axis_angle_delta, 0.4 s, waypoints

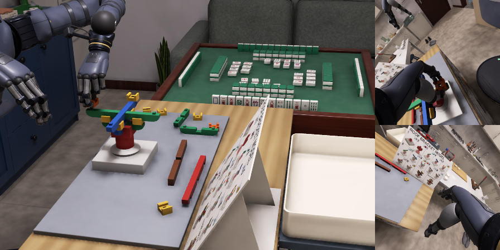R 425 -334 329, 0 0 -100, 100 0 0, 96, tips 15 -12 123, 21 106 124, 4 106 125, -13 107 122, -28 104 102. L 372 74 193, 0 -4 -100, -6 100 -4, 28, tips 14 -23 124, 24 -65 125, 6 -67 125, -10 -42 56, -22 -42 51. Camera 1033 -1199 743, -26 87 -41, 96 28 -2

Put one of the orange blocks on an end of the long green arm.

right position: 0.0 0.0 0.0
left position: 0.0 0.0 -0.2; rotation: -0.35 0.15 0.92 0.2; gripper: 1.3; thumb: 0.1 -1.2 -0.2; index: -0.1 0.7 -0.2; middle: 0.0 0.4 -0.1; ring: 0.0 0.1 0.0; little: 0.1 0.1 0.1
